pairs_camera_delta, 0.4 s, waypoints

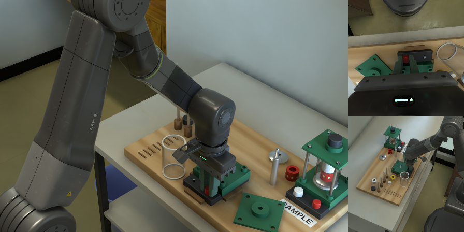R 82 169 1256, 0 80 60, -67 -45 60, 17. Base. Camera 946, 0 -80 -59

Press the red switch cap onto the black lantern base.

position x=-1 y=+10 z=+6 rotation rx=+0.0 ry=+0.0 rz=+0.1 grip=-17 | base forward=+0 left=+0 turn_left=+0.0
